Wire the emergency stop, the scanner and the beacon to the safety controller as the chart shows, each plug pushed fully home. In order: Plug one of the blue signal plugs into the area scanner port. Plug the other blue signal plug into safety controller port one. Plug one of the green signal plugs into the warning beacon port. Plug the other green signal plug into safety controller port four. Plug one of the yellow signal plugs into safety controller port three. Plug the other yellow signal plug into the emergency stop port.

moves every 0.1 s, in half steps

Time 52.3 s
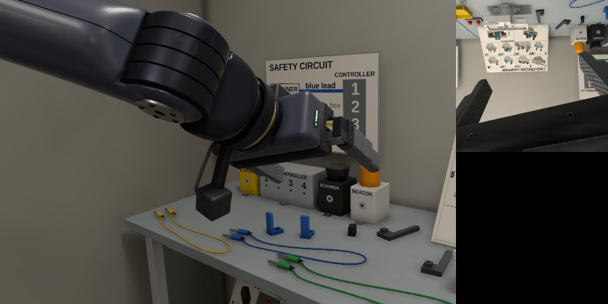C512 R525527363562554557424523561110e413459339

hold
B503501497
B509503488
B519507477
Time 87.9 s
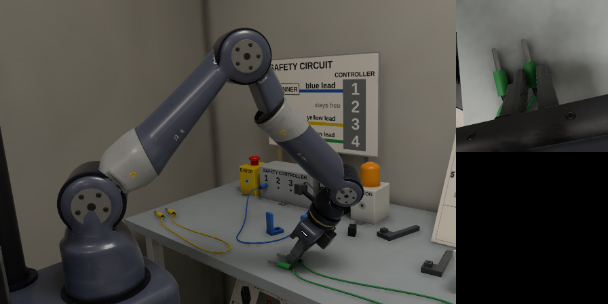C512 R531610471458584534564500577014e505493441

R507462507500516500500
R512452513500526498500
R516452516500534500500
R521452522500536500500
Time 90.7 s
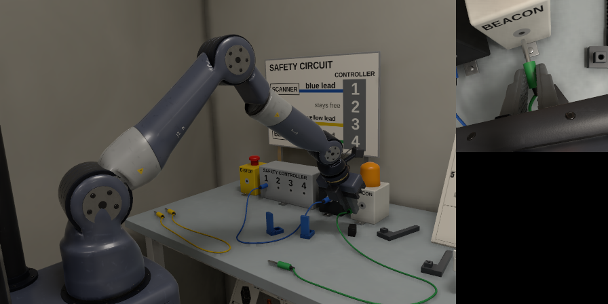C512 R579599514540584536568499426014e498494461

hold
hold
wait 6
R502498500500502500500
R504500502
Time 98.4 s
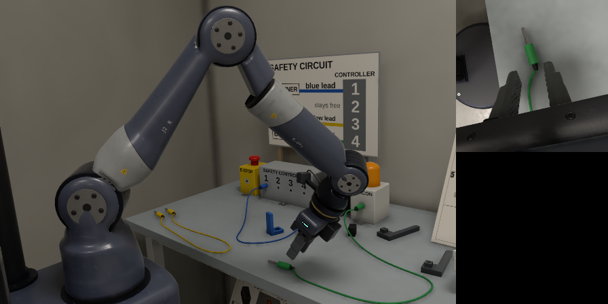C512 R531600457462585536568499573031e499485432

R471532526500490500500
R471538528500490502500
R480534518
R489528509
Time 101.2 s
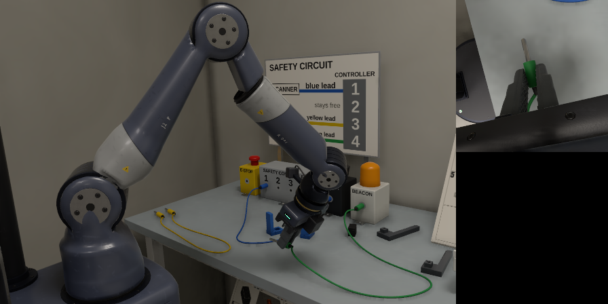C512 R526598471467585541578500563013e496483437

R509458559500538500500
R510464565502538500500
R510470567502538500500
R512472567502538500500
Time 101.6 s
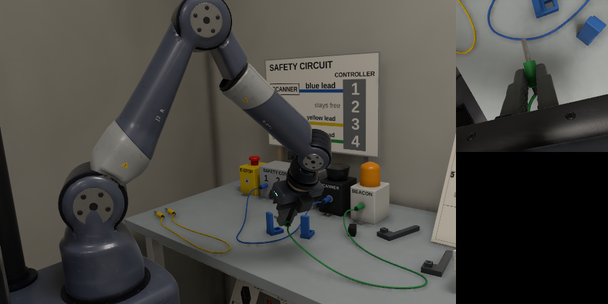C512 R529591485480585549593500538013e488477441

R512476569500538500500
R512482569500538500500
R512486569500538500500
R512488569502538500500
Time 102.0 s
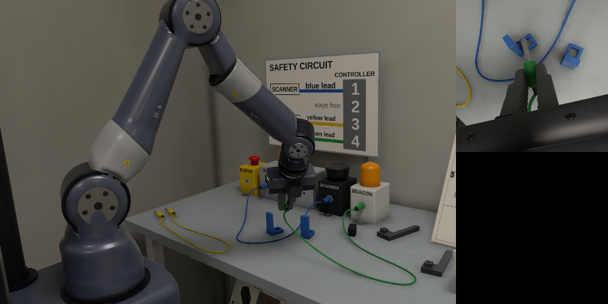C512 R532587501495585553599500510013e483475446

R512488569502536500500
R514492569500536500500
R514496569500538498500
R514498569500538498500
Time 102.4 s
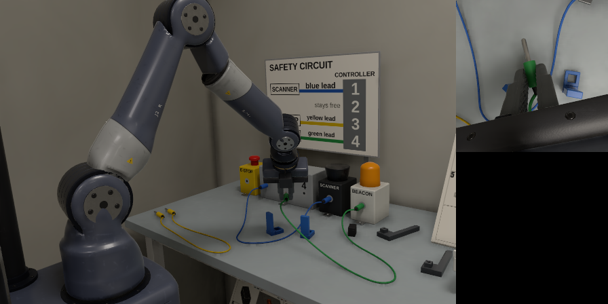C512 R535586516510584553598499482013e480475453

R514500569500538500500
R516504567502538500500
R516508567502538500500
R516510565500538500500
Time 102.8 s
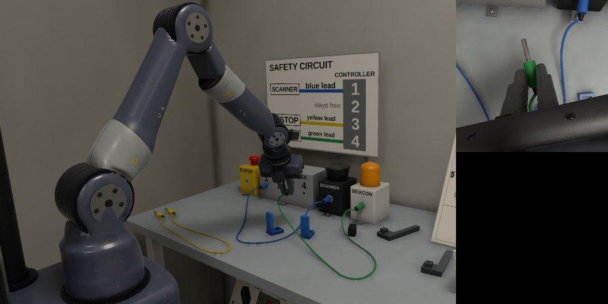C512 R539588531524584548590500456013e478478462

R516514565500538500500
R517518562502538500500
R519524558502538500500
R518528548500534500500
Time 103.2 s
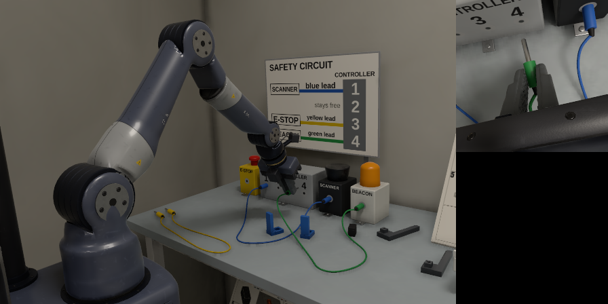C512 R542592544536584540575500433013e479485473

R514530537500528500500
R513530523502516500500
R510526513502506500500
R505514505
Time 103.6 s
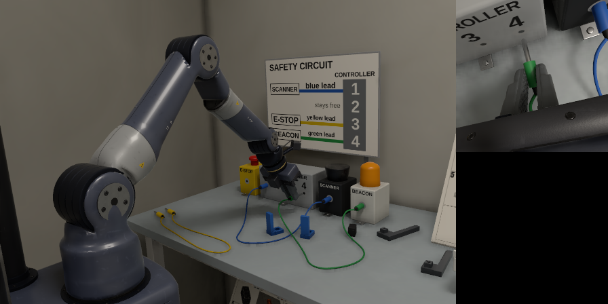C512 R545599550540584537567501426013e481492480

hold
hold
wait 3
R502498496
R502496496
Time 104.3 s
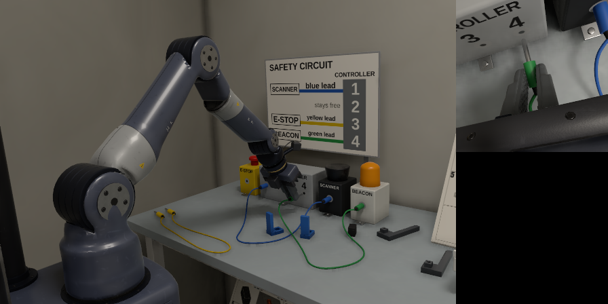C512 R545599550540584537567501426013e481492480

hold
hold
hold
R502498500498500500500
R504498504
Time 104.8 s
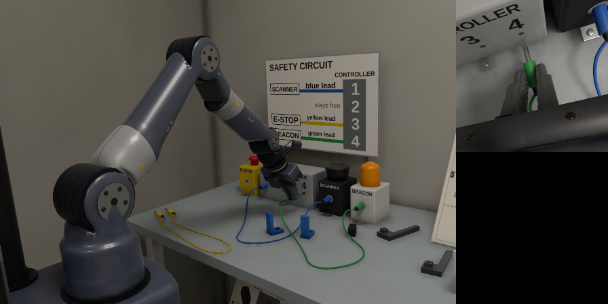C512 R546599550540584536567500426013e481492480

R507498507
R511498509
R516498512
R518498516
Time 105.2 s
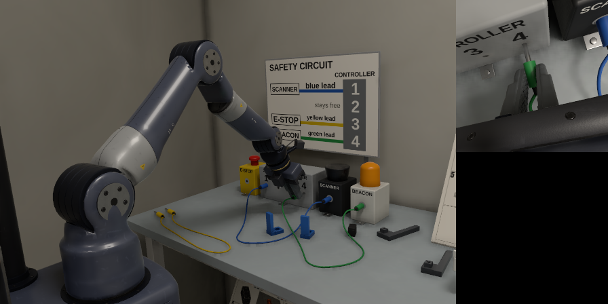C512 R548599552539584536568500426013e482494482

R520498518500500498500
R522496520
R522496520
R525496523
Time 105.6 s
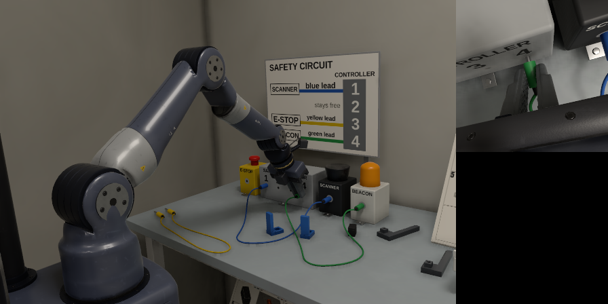C512 R551599555539585535568499426013e484498483

R520498518
hold
hold
R504496504
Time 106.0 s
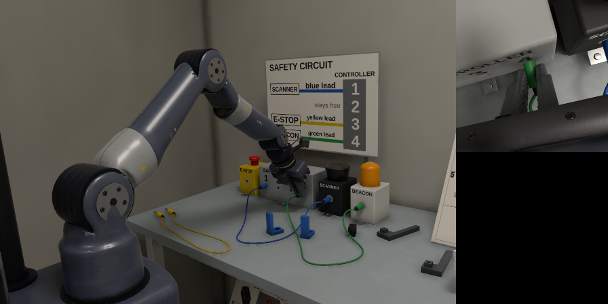C512 R552599556539585535568499426013e484499484

R500496498
R498496496
hold
hold
R500496498500500500517
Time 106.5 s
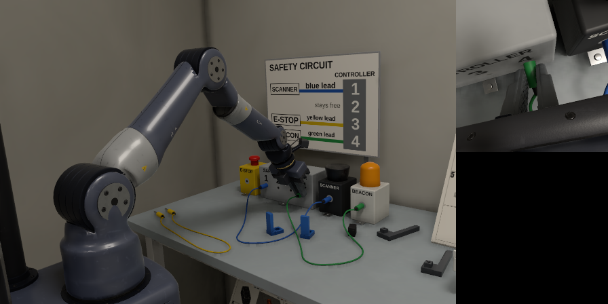C512 R552599556540584536568499426013e484498484

hold
hold
R498500496
hold
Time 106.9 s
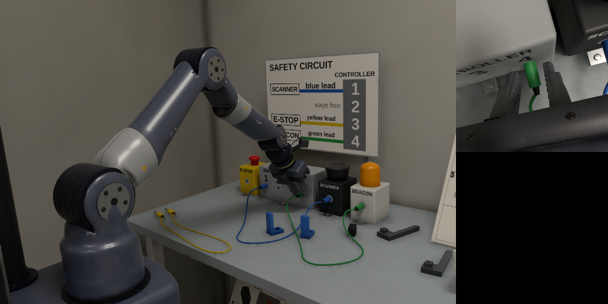C512 R552598556540584536568499426030e484498484

hold
hold
R485476496500496500500
R467456492500490500500
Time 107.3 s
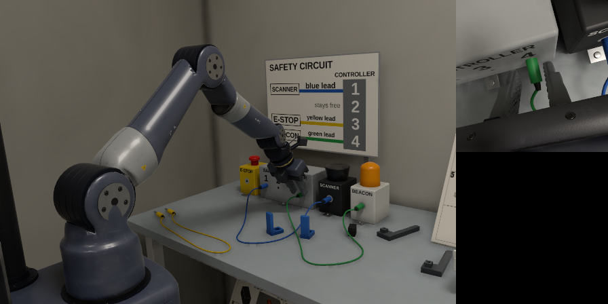C512 R550595556539584537569499428030e483497483

R445450490502480500500
R427458492500470500500
R415468496500466500500
R409476498500464502500
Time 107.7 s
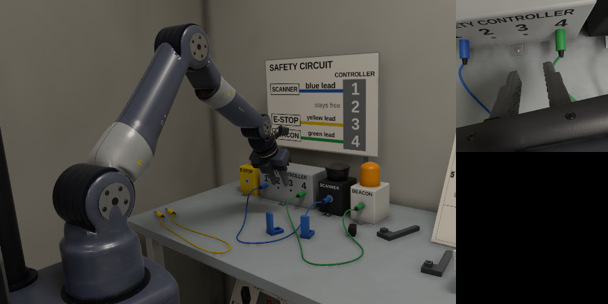C512 R534588555531584544583499445030e476486477

R407482499500464502500
R407486501500464500500
R405492501500464500500
R407496501500464500500
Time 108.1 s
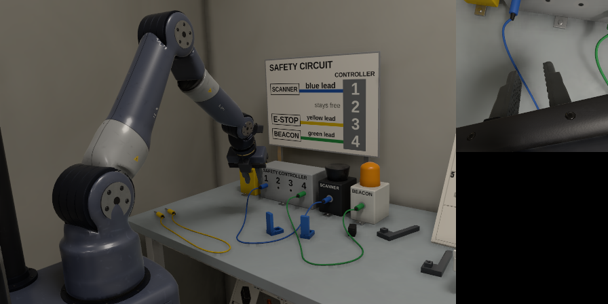C512 R514585555518584551595499469030e468480474

R407498501500464502500
R405500501500464502500
R405504501500464500500
R407506501500464500500
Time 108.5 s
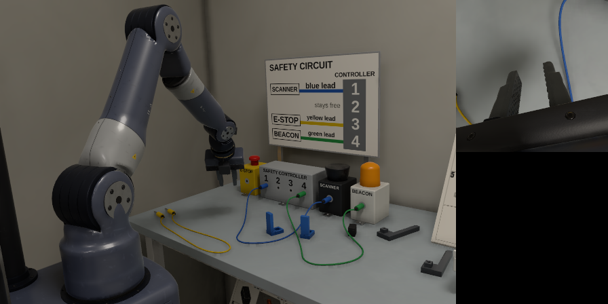C512 R493586556504584553600498495030e462476473

R408508503500464502500
R408512503500464502500
R408514503500464500500
R410518502500464500500
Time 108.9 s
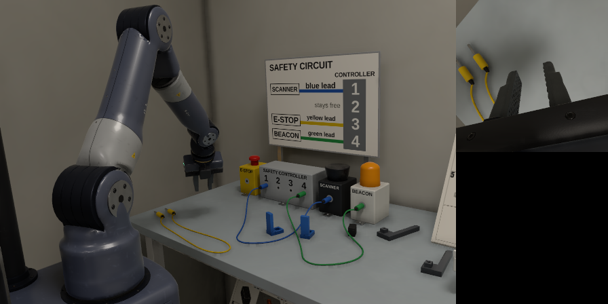C512 R476589557491585553598499518030e457476475

R410524502500464502500
R414528502500466502500
R426530505502470502500
R442528505502474502500
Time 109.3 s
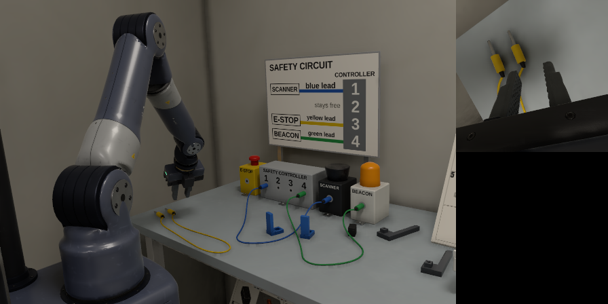C512 R456596559477584549590499544030e453479480

R460526503500484500500
R474518501500492500500
R488510499
hold
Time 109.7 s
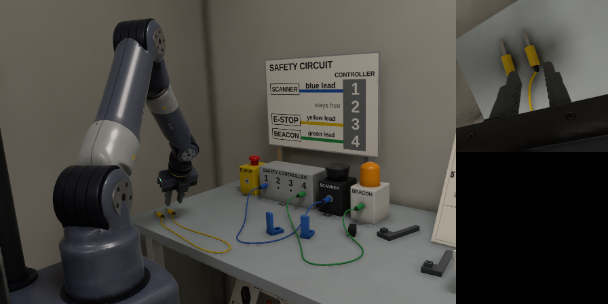C512 R451599559474584547587499549030e452481484

hold
R500498498
R498500500500498500500
R492516515500492500500
R485532528500488500500
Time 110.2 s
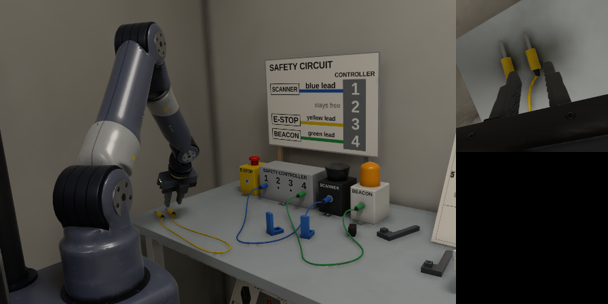C512 R450602562472584546585499553030e452483486

R485538528500490502500
R488534519500494502500
R495526511
R498518504
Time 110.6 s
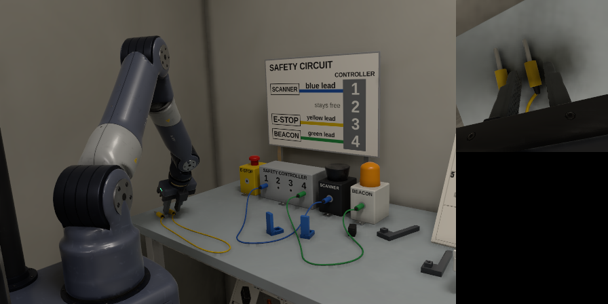C512 R448609566470584545583500556030e453490492

R500508500
hold
hold
R500498496500500500470
hold
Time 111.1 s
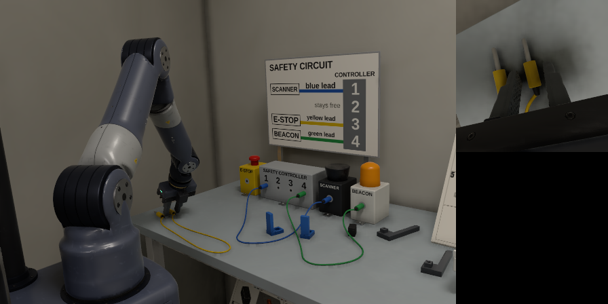C512 R448610566470584545583500556025e453490493

R502498498
hold
hold
R500498498
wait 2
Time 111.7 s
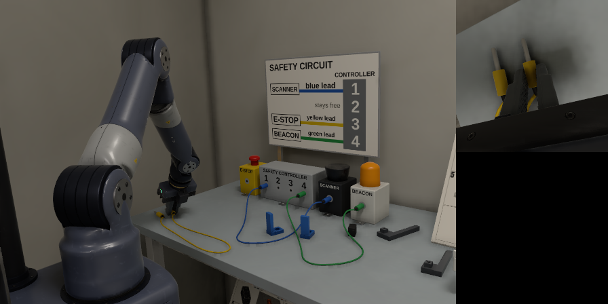C512 R448610566470584545583500556014e453491493

R510474497502506500500
R522450495502514500500
R538438494500524500500
R554438494500532500500
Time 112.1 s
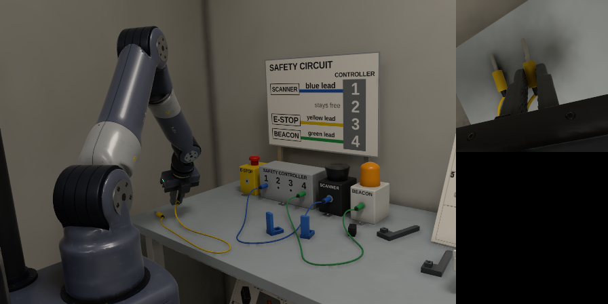C512 R454600565476584549590500544014e453485488

R566446492500536500500
R573454489500538500500
R577462489500538500500
R581468489500536498500
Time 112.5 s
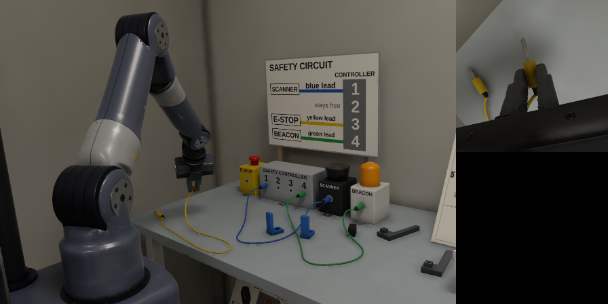C512 R470590564490584554598500518014e455479480

R583474488500536498500
R587478488500538500500
R587484488500538500500
R585488490500536498500
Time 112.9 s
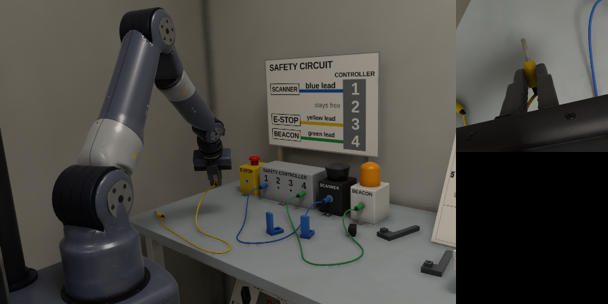C512 R489586561505584554600500490014e458477476

R587492490500538498500
R587496488500538500500
R587500488500538500500
R587504488500538500500
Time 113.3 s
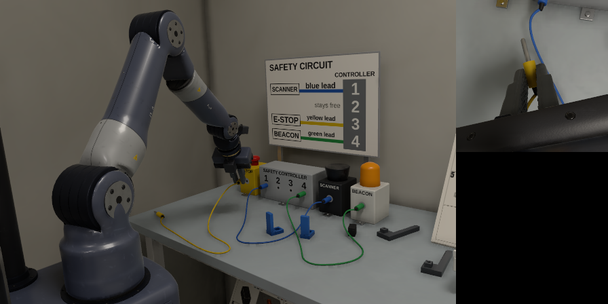C512 R508586559520584550593500463014e463479476

R587508490500538500500
R586514492500538500500
R582522495500538498500
R578528495500536498500
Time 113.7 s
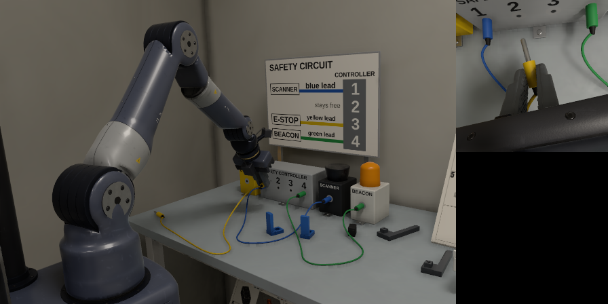C512 R526590558533584543579500439014e470484479

R564532499500532500500
R550534500500526500500
R533532504502516498500
R519526504
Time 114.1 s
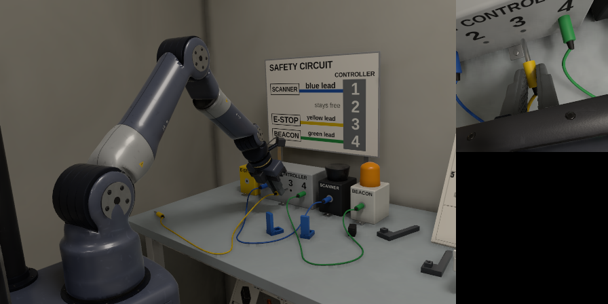C512 R536598559540584537568500427014e475492484

R508514501500500500500
hold
hold
hold
R500498502502502502500
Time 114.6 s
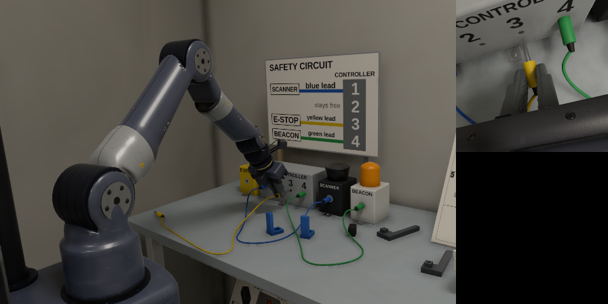C512 R536599559540584537569500427014e476493485

R505498505
R509498507
R511498509
R514498513
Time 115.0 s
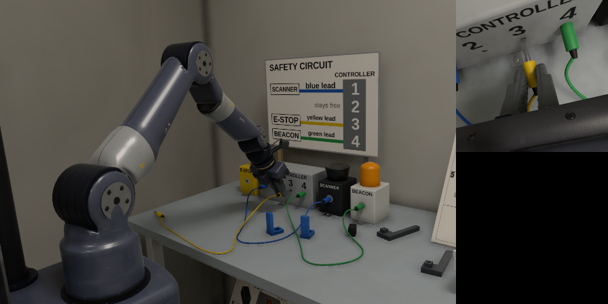C512 R538599561539584537568501427014e477495486

R518498516
R520498520
R522498520
R522498520
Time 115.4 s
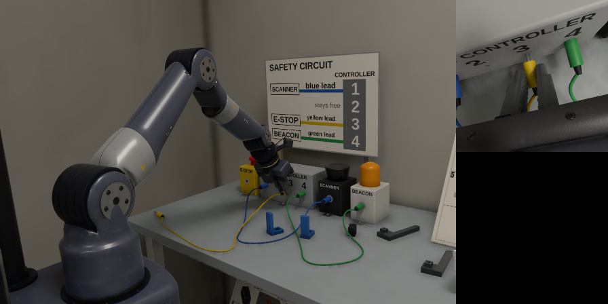C512 R542599564539585537568501427014e479498488

R523498522
R518498516
hold
hold
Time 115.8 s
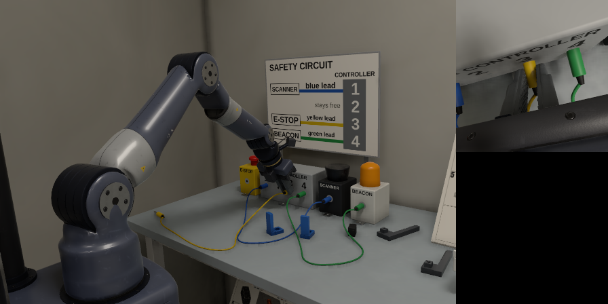C512 R543599566538585536568501427014e480500489

R504496504
R498496498
hold
R498496498
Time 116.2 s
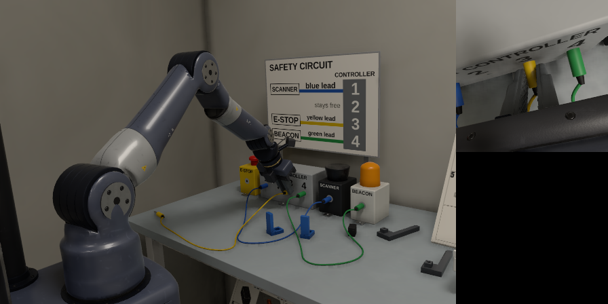C512 R543599566539584537568501427014e480500488

hold
hold
R498496498500500500517
hold
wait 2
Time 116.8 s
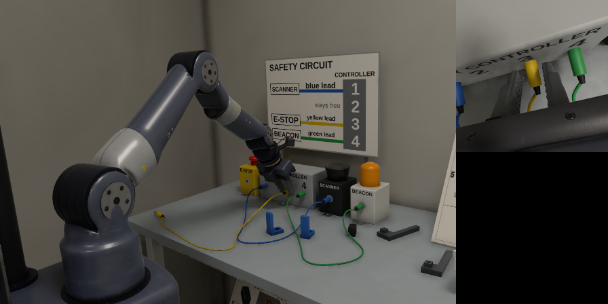C512 R543599566539584537568501427028e479500488

hold
hold
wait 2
R485476492500496498500
R464454486502488498500
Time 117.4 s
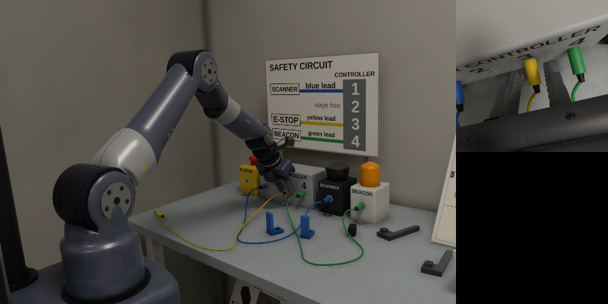C512 R542597565539584537569500428031e479498487

R438446483502476500500
R419456481500466500500
R409466482500462500500
R403476483502462500500
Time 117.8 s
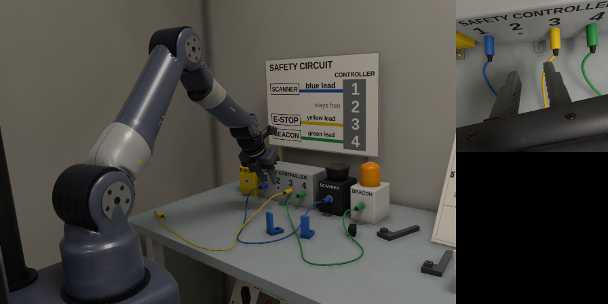C512 R526588562530584545583500445031e471486480

R399482484502460500500
R397488484502460500500
R396494486502460500500
R398496486500460500500
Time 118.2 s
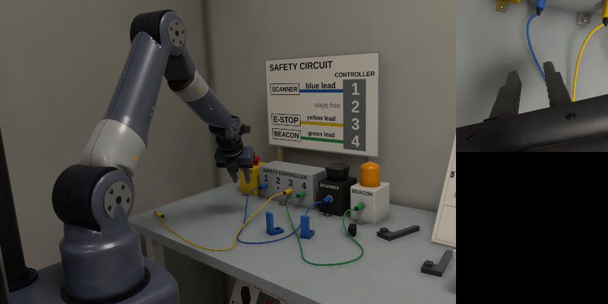C512 R504585559517583554596500471031e463478475

R398500486500460500500
R396504486502460502500
R398508488502460502500
R398510488502460500500
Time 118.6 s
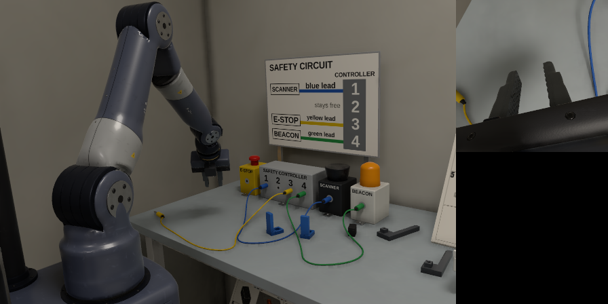C512 R482586557501582557600500500031e457475473

R398514488500460500500
R398518488500460500500
R400524487502460502500
R404528489502462502500
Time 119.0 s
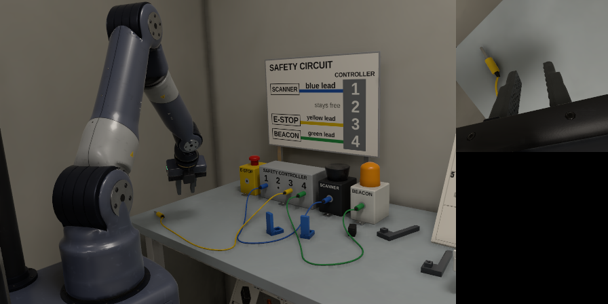C512 R460590555484582555596499529031e452474475

R418532491502466502500
R433532494500470502500
R455528497500482500500
R472522499500490500500
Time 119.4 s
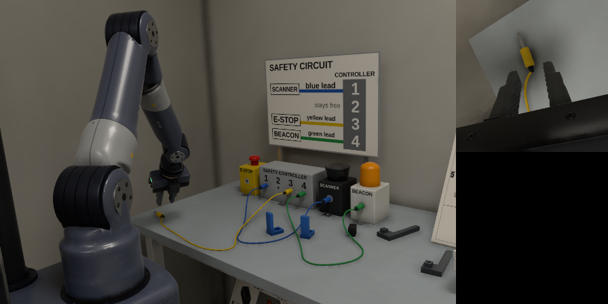C512 R445597554473582551588499548031e449478480

R486512498
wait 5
R502498498
hold
hold
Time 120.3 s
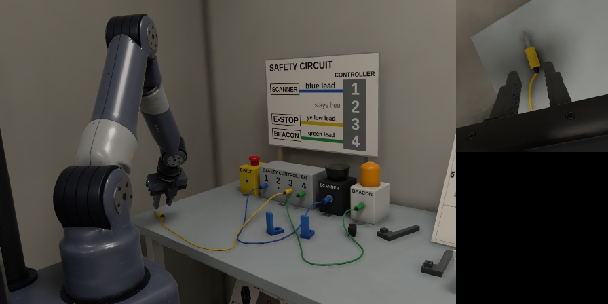C512 R443599554472582550587499550031e449479482

R492516515500494500500
R483534530500488500500
R483542530500488500500
R490536519
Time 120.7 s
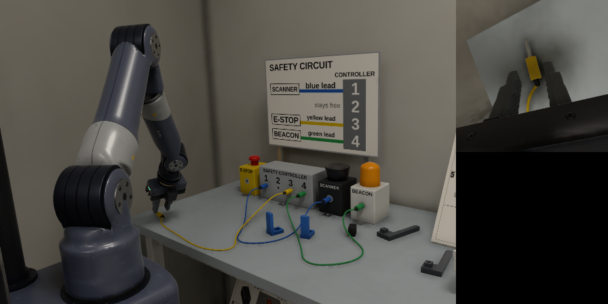C512 R441605559469582548584499555031e449484488

R493526511
R496518504
hold
hold
